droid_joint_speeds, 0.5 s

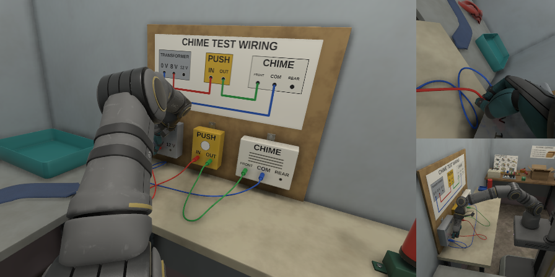R joints -37 46 -23 64 54 59 -95, 550 308 933, 19 -3 -98, -1 100 -3, 0, tips 23 40 100, 17 40 102, 3 45 103. Torso joints 502. Base. Camera -29 -121 1243, 88 35 -33, 40 -91 9

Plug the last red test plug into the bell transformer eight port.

[0.00, -0.01, 0.00, 0.03, 0.00, -0.02, -0.02, 0.93, -0.008, -0.087, 0.049, 0.004, 0.068, 0.031, -0.002, 0.038, 0.014, 0.000, -0.001, 0.000, 0.002]
